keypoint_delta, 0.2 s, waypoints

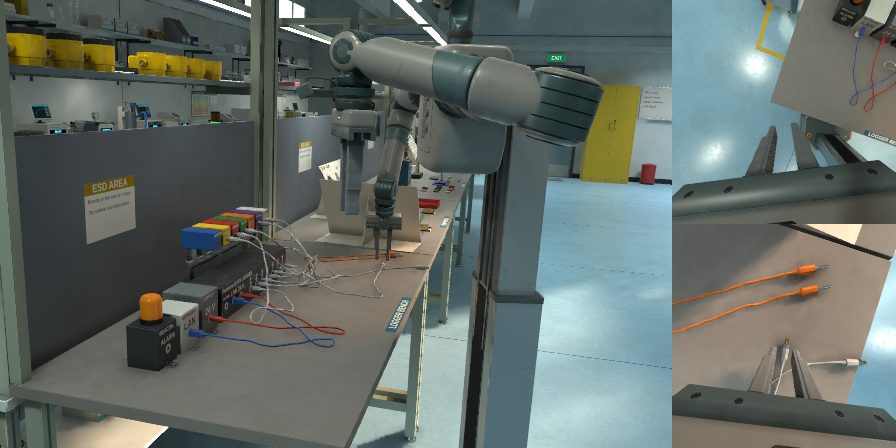R 191 565 2139, 2 99 17, 99 0 -13, 27. L 30 185 1038, 0 100 0, -22 0 97, 27. Base. Camera 1405, 1 21 98, 100 -4 0

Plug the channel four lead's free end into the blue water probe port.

R501521501500501499500501497 L500500500 B500500500
